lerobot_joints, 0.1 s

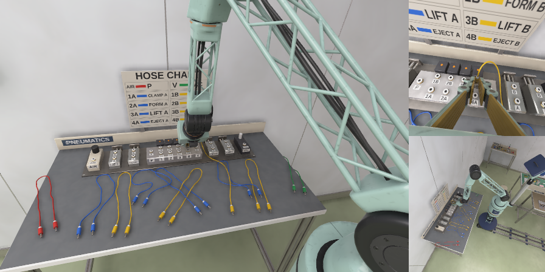R joints 66 49 128 28 -37 -3, 269 -762 80, -2 -65 -76, -100 2 0, 12. Torso joints 237. Base. Camera 434 107 721, -23 -80 -56, -97 25 5
{"j1.pos": 65.7, "j2.pos": 48.5, "j3.pos": 127.6, "j4.pos": 27.8, "j5.pos": -37.3, "j6.pos": -3.0, "grip.pos": 7, "t1.pos": 237.4, "forward.pos": 0.0, "left.pos": 0.0, "turn_left.pos": 0.0}

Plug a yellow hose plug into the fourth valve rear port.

{"j1.pos": 65.7, "j2.pos": 48.5, "j3.pos": 127.6, "j4.pos": 27.8, "j5.pos": -37.3, "j6.pos": -3.0, "grip.pos": 16, "t1.pos": 237.5, "forward.pos": 0.0, "left.pos": 0.0, "turn_left.pos": 0.0}
